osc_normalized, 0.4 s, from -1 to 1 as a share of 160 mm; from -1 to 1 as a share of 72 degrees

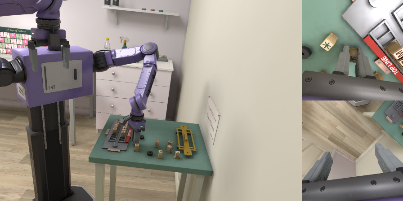R 391 -163 452, 0 0 -100, 0 100 0, 94. L 431 223 30, 0 0 -100, -98 21 0, 18. Base. Camera 1153 -476 666, -63 68 -38, 71 70 10

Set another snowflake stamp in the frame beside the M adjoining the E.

[0.000, 0.000, 0.000, 0.000, 0.000, 0.000, -1.00, -0.066, -0.025, 0.329, 0.000, -0.002, 0.120, 1.00, 0.000, 0.000, 0.000]
